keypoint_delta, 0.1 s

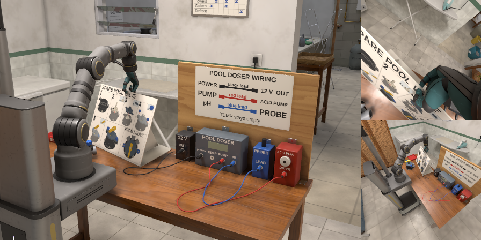R -247 458 1787, -37 87 -33, 61 50 62, 0, tips 15 31 90, 16 43 91, 5 37 56. Base. Camera 725, 0 31 95, 100 0 0

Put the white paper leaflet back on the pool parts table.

R496469490493496500499501504t503517489i503485489m500500499 B500500500
